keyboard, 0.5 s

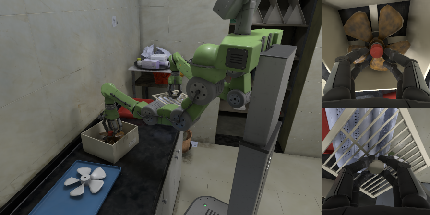R 94 593 1417, 0 100 0, 100 0 -9, 6, tips 20 -10 145, 18 12 145, -18 8 145, -18 -10 145. L -281 687 1111, 0 100 0, -80 0 60, 36, tips 19 26 147, 18 -26 147, -18 -26 147, -18 26 147. Base. Camera 788, 0 43 90, 100 0 0

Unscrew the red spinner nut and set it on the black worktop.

R> x6 middle 0 0 -1 L> d5 s18 e63 x1
